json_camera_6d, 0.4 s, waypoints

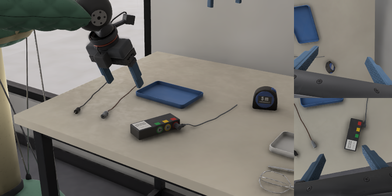R -59 -46 1095, 30 72 63, 82 13 -55, 86. L 256 -318 1403, 2 92 40, 85 -22 47, 110. Camera 547, -2 -92 -39
{"right": {"position": [-0.059, -0.046, 1.095], "rotation": [0.480, -0.684, 0.550, 0.823, 0.134, -0.552], "gripper": 0.086}, "left": {"position": [0.256, -0.318, 1.403], "rotation": [-0.519, -0.331, 0.788, 0.854, -0.220, 0.471], "gripper": 0.110}}

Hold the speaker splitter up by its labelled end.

{"right": {"position": [-0.018, -0.020, 1.107], "rotation": [0.669, -0.669, 0.324, 0.626, 0.272, -0.730], "gripper": 0.086}, "left": {"position": [0.256, -0.318, 1.402], "rotation": [0.180, -0.395, 0.901, 0.983, 0.053, -0.173], "gripper": 0.110}}
